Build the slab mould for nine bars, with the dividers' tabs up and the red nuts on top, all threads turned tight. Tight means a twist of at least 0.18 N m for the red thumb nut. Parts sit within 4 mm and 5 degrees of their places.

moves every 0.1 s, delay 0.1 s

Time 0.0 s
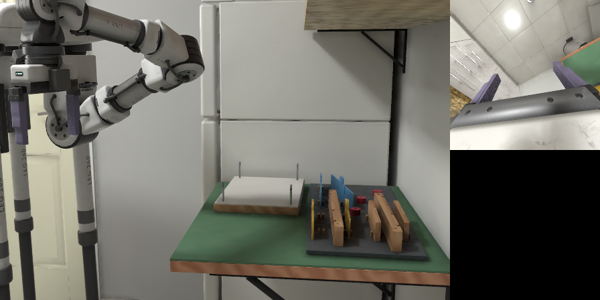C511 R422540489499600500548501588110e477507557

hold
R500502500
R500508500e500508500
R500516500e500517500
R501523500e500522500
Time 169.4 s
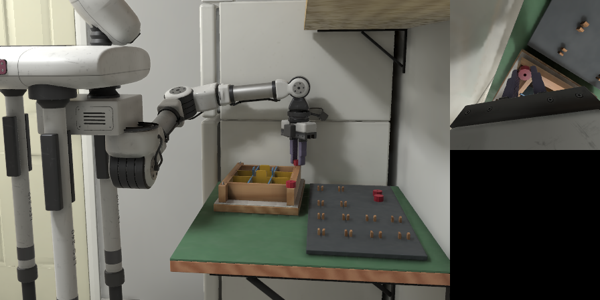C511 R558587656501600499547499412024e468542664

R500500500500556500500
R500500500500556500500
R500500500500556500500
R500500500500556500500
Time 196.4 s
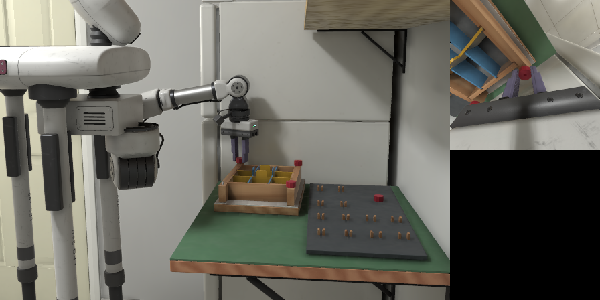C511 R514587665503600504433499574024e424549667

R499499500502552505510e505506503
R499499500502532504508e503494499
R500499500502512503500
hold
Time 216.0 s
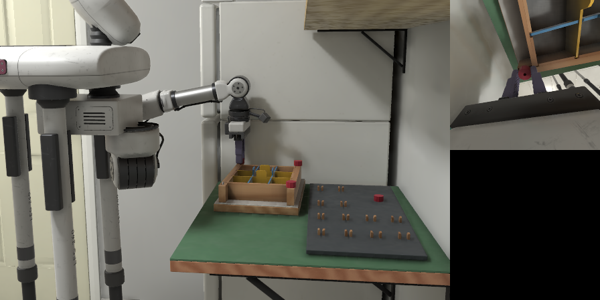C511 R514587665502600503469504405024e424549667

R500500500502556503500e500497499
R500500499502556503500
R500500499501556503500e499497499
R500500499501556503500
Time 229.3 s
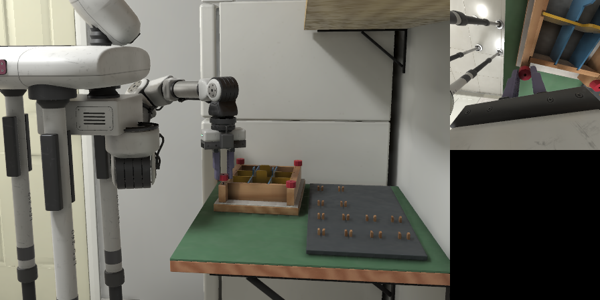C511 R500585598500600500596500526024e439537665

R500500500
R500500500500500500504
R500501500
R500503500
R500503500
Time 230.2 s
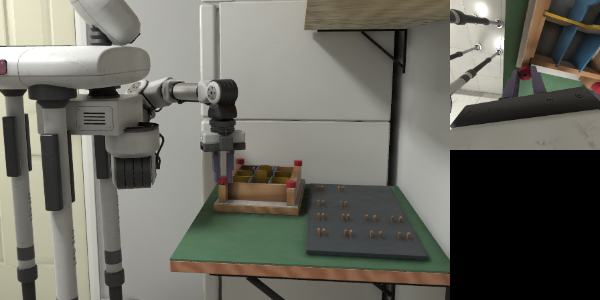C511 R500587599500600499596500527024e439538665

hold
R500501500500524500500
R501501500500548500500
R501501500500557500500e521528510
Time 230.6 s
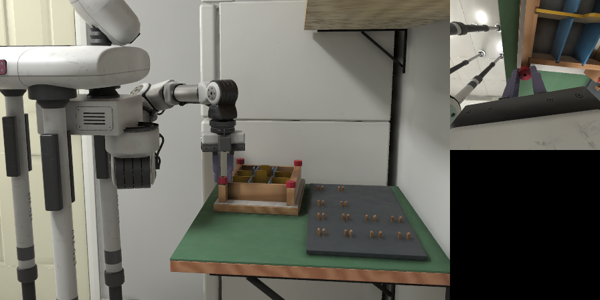C511 R500587599500600499600500503024e440540666

R501501500500558500500e510514505
R501501500500559500500e504506502
R501501500500559499500e503504500
R501501500500559499500e502503500
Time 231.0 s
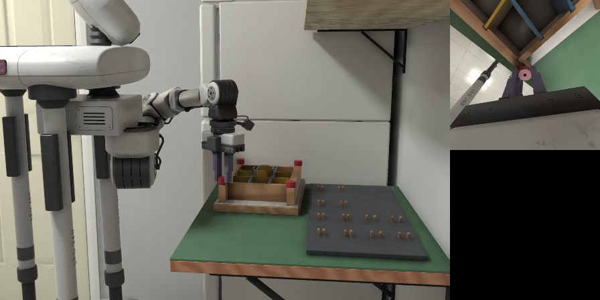C511 R500587599500600500559500419024e446548669

R501501500500559500500e502503501
R501501500500558500500e501502501
R501501500500558499500e499501500
R501501500500558500500e498498500
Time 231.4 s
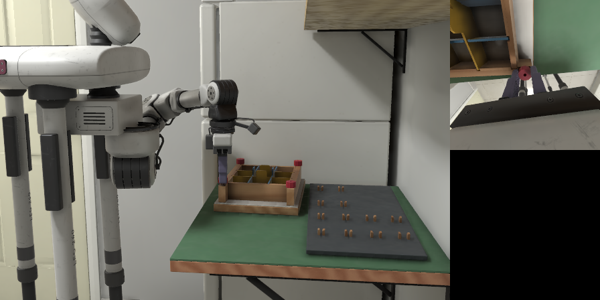C511 R500587599500600500487500401024e447549669

R501501500500559500500e499498499
R501501500500559500500e499499500
R500501500500558500500e499500500
R500501500500558500500e500502501
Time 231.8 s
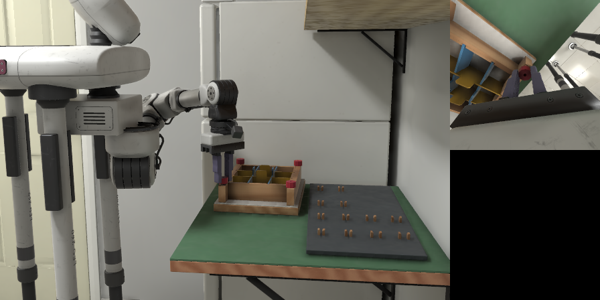C511 R500587599500600500416500446024e446548669

R500501500500559500500e502504501
R500501500500559500500e502504501
R500501500500559500500e498499500
R500501500500558500500e498497499
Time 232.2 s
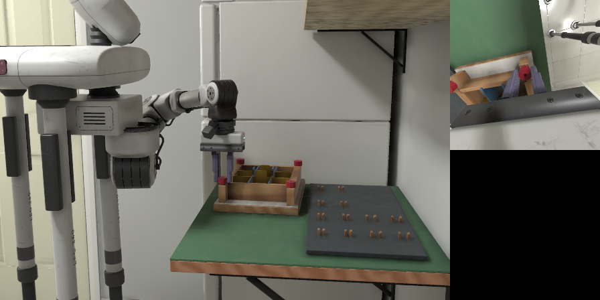C511 R500587599500600499408500540024e446549669

R500501500500558500500e500499499
R500501500500558500500e500501500
R500501500500558500500e500501500
R500501500500558500500e501500499
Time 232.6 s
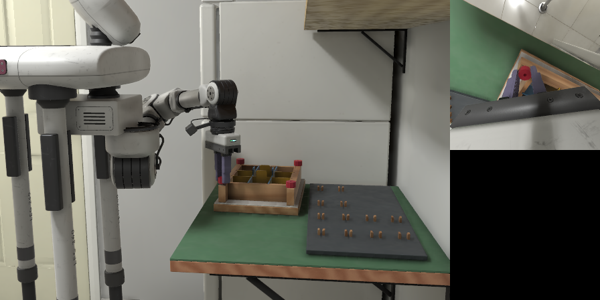C511 R500587599500600499471501596024e446549669

R501501500500559500500e501501500
R501501500500559500500e508510502
R501501500500554500510
R501501500500533500508e515519504
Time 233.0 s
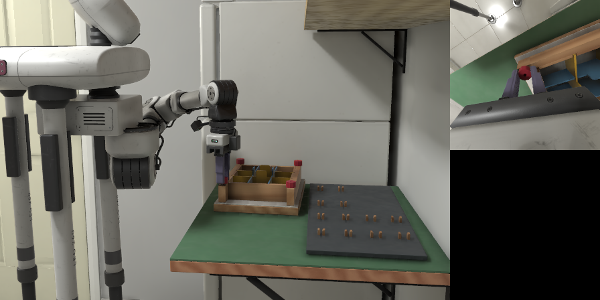C511 R500587599500600499553501585024e450554670

R501501500500512500500
hold
hold
hold
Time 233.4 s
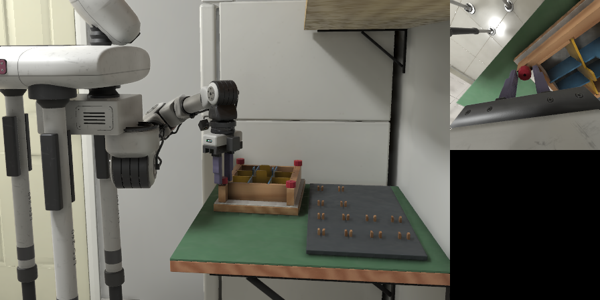C511 R500587599499600499562501578032e451555671

R499499500500496500500
R500499500500476500500
R500500500500454500500e477469493
R500500500500444500500e470459488
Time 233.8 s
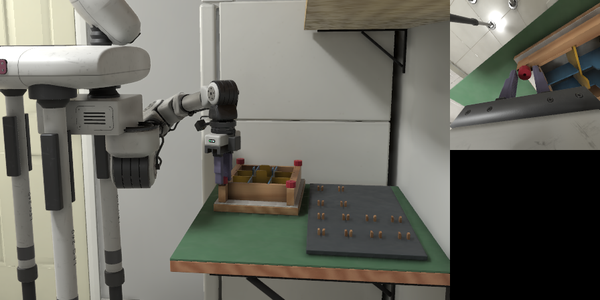C511 R500587599499600499541501591032e450553670

R499500500500442500500
R500500500500442500500e483476490
R500500500500442500500e494491496
R500500500500442500500e498499500
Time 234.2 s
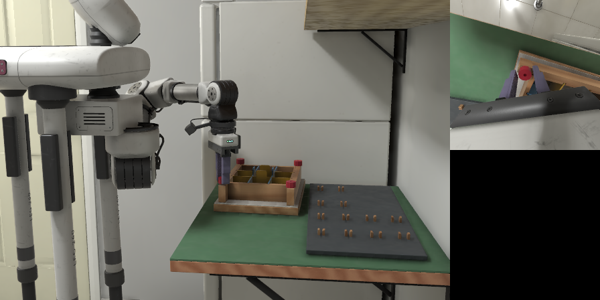C511 R500587599500600499447500585032e439537665

R500500500500442500500e501503502
R500500500500442500500e501503502
R500500500500442499500e499500500
R500500500500442499500e498498499
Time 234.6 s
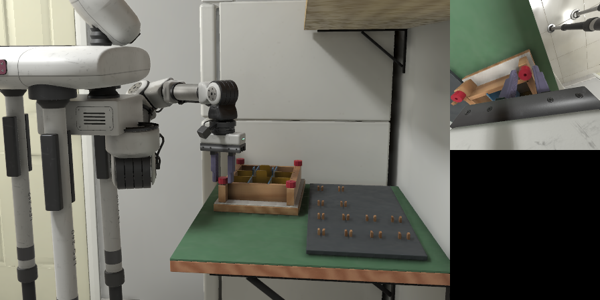C511 R500587599500600499403500525032e439538665

R500500500500442500500e501502501
R500500500500442500500e502502501
R500500500500442500500e499498499
R500500500500442500500e500501501
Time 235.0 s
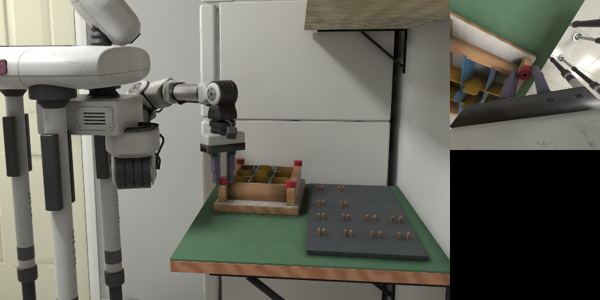C511 R500587599500600500418500442032e439538666

R500500500500442500500e501503502
R501500500500442500500e499499500
R500500500500442500500e497497499
R500500500500442500500e500500500
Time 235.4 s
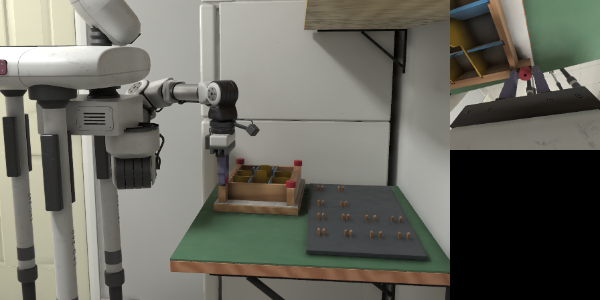C511 R500587599500600500502500400032e439537665

R500500500500442499500e501502501
R500500500500442500500e501501501
R500500500500442500500e500499500
R500500500500442500500e500499499
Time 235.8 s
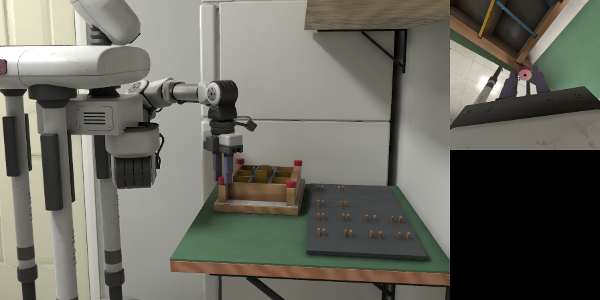C511 R500587599500600500578500437032e439538665

R500500500500442500500e501502501
R500500500500442500500e502502501
R500500500500446500494e500498499
R500500500500466500500e499498499
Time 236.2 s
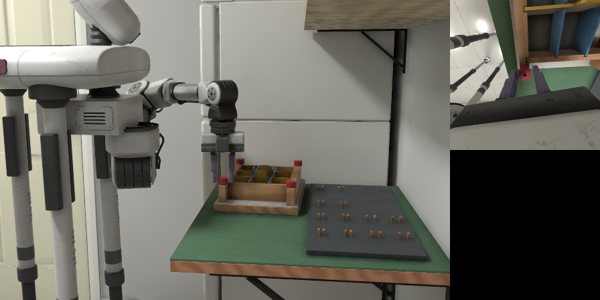C511 R500587599500600500600500507032e439538666

R500500500500488500500
R500500500500498500494
hold
R500500500500501500494
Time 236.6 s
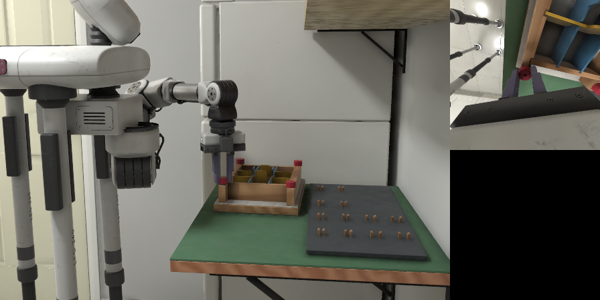C511 R500587599500600500596500528024e439537665

hold
R500500500500500500500
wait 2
R500500500500524500500
R500500500500548500500e524534513
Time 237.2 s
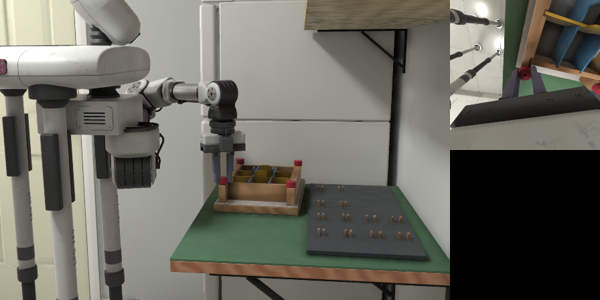C511 R500587599500600499596500527024e439537665

R501500500500557500500e521529510
R501500500500558500500e509512504
R501500500500558500500e503503501
R500500500500558500500e502502500
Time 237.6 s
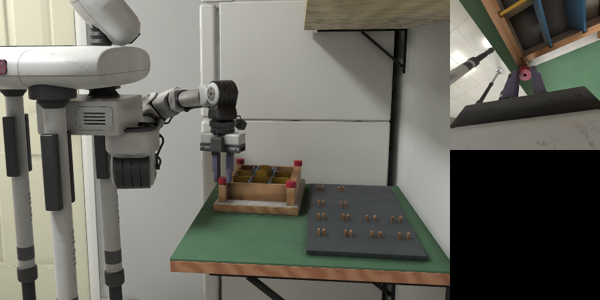C511 R500587599500600500582500442024e446548669

R500500500500558500500e501503501
R500500500500558500500e501503501
R501500500500558500500e501500500
R501500500500558500500e500499500
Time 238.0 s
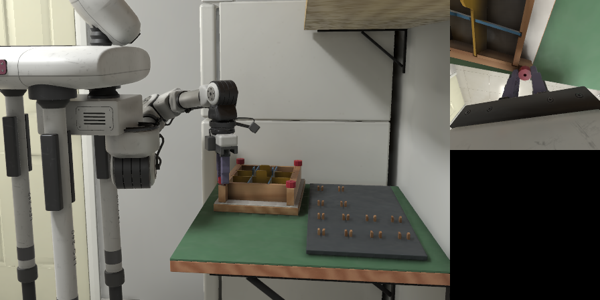C511 R500587599500600500509500400024e446549669

R501500500500558500500e499497499
R500500500500558500500e498497499
R500500500500558500500e499499500
R500500500500558500500e500500500
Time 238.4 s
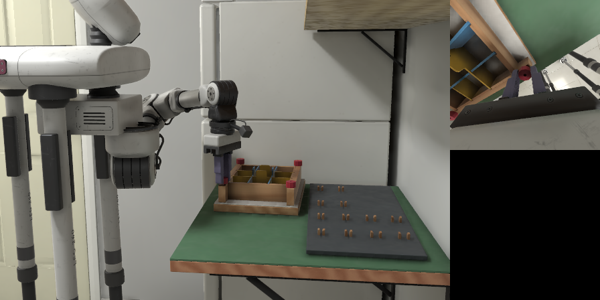C511 R500587599500600499429499429024e446548669

R501500500500558500500e501501500
R501500500500558500500e502503501
R501500500500558500500e503503501
R501500500500558500500e499498500
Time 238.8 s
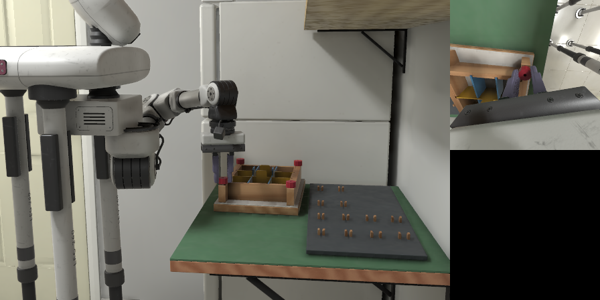C511 R500587599500600499400500497024e446549669

R501500500500558500500e498496499
R501500500500558500500e499499500
R501500500500559500500e501500500
R501500500500559500500e501500500
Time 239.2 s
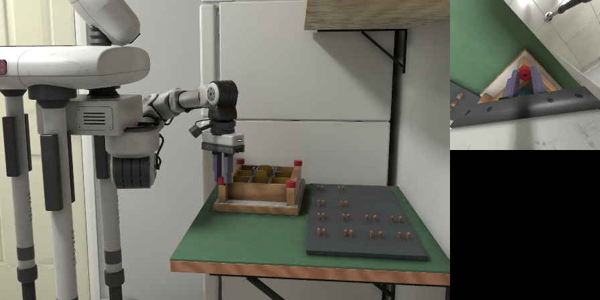C511 R500587599500600499433500575024e446549669

R501500500500558500500e500500501
R501500500500558500500e501500500
R501500500500558500500e508509502
R501500500500554500510e517522505
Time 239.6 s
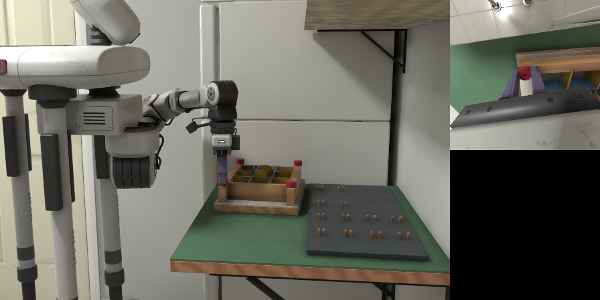C511 R500588599500600499515501599024e446549669

R501500500500534500508
hold
hold
R501500499500500500500
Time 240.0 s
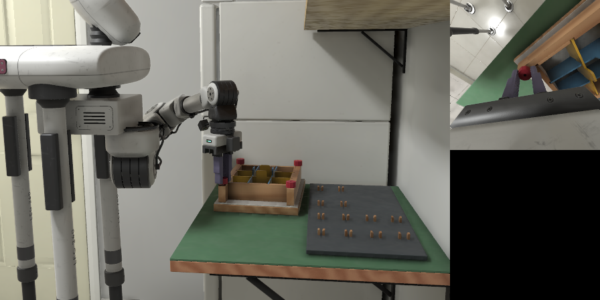C511 R500588599500600500562501578033e451555671

hold
R499500500500496500500
R499500500500476500500e486483497
R500500500500454500500
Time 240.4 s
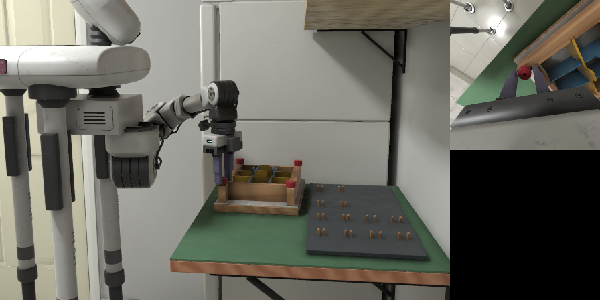C511 R500588599500600499557501582032e449552670

R500499501500444500500e471461489
R500500501500442500500
R500500500500442500500e482475490
R500500500500442500500e493493497
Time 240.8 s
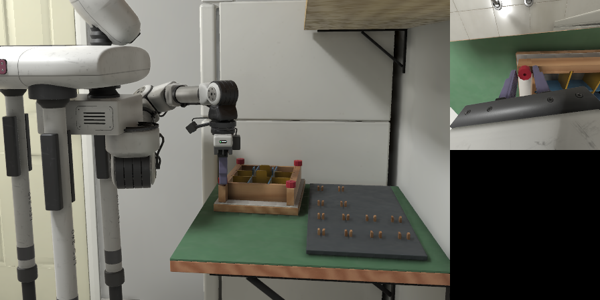C511 R500588599499600500488500599032e440540666

R500500500499442500500e499503501
R500500500500442499500e500503502
R500500500500442500500e500501500
R500500500500442500500e499499500
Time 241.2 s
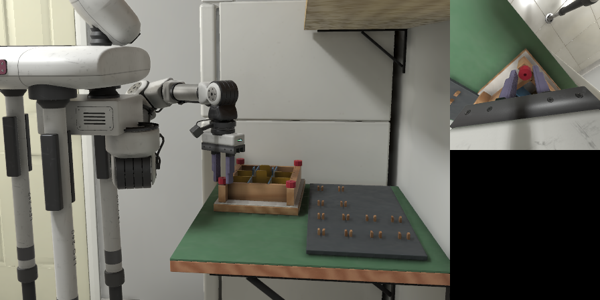C511 R500588599500600500411500546032e439538665

R500500500500442500500e501502501
R500500500500442500500e502502501
R500500500500442500500e500500500
R500500500500442500500e498497499
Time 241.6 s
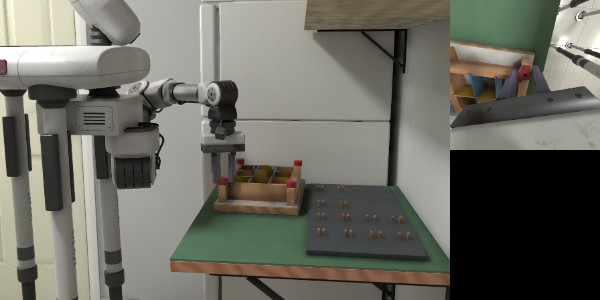C511 R500588599500600499404500472032e439538666

R500500500500442500500e500501501
R500500500500442500500e501502501
R500500500500442500500e499499499
R500500500500442500500e498497498
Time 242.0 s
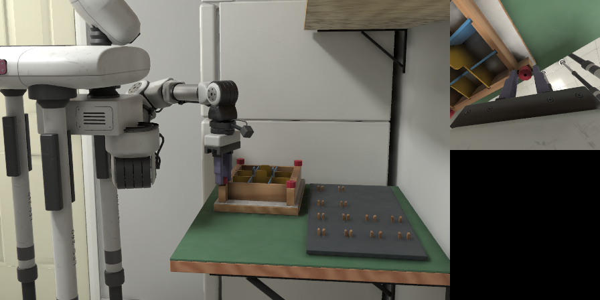C511 R500588599500600499470499405032e439538665

R500500500500442500500e500500500
R500500500500442500500e502502501
R500500500500442500500e501501500
R500500500501442500500e500499500
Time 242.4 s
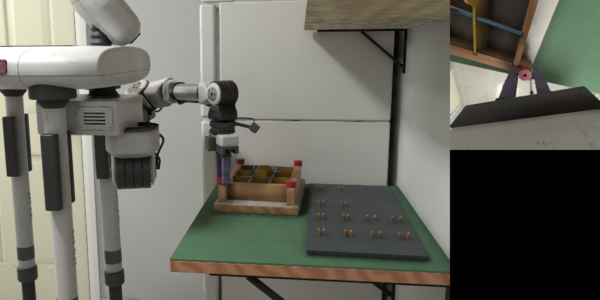C511 R500588599500600499553500415032e439538665

R500500500501442500500e500498500
R500500500500442500500e502502501
R500500500500442500500e502502501
R500500500500446500494e499499499
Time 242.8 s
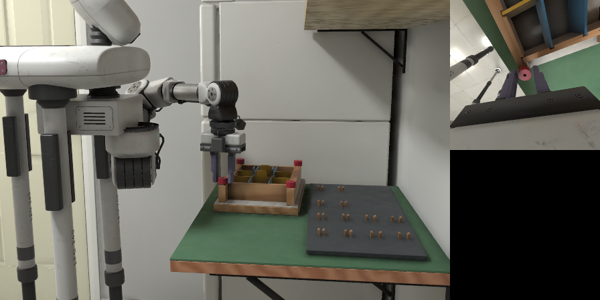C511 R500588599500600500597500476032e439538665

R500500499500466500500e499498499
R500500500500488500500
R500500500
R500500500500500500500
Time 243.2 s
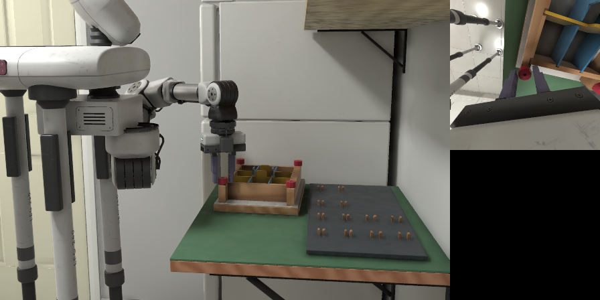C511 R500588599500600500596501527032e439537665

R500500500500500500494
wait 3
R500500500500500500494
hold
hold
R500500500500524500500
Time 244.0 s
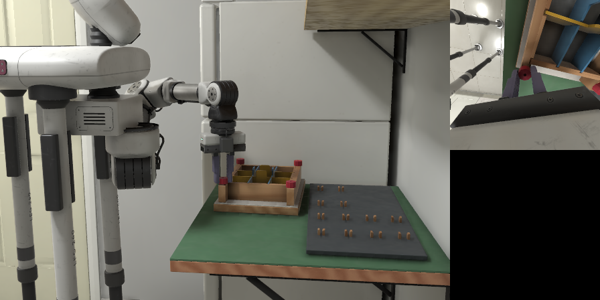C511 R500588599499600500596501527024e439537665

R500500500500548500500e523534514
R501500500500557500500e521529511
R501500500500558500500e509513505
R501500500500558500500e502504502
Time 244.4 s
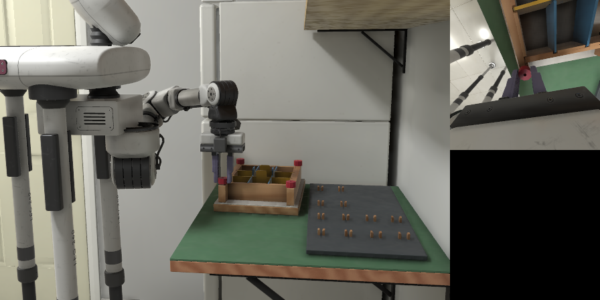C511 R500588599500600500592500461024e446548669

R501500500500558500500e501502501
R501500500500558500500e501502501
R501500500500558500500e502503501
R501500500500558500500e501502501
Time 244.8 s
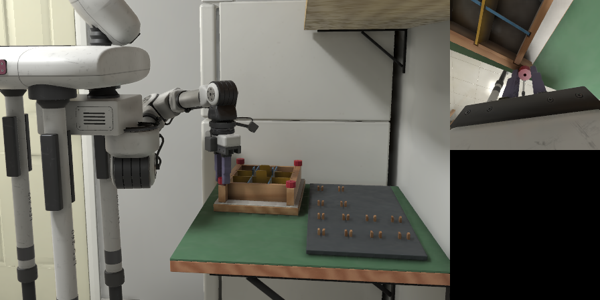C511 R500588599500600500540500408024e446548669

R501500500500558500500e500500500
R501500500500558500500e499499500
R501500500500558500500e497496499
R501500499500558500500e498495499
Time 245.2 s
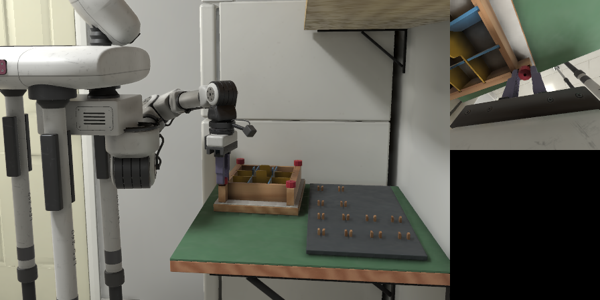C511 R500588599500600500456500410024e446549670

R501500499500558500500e500498499
R501500499500558500500e501500500
R501500499500558500500e502502501
R501500499500558500500e503502501
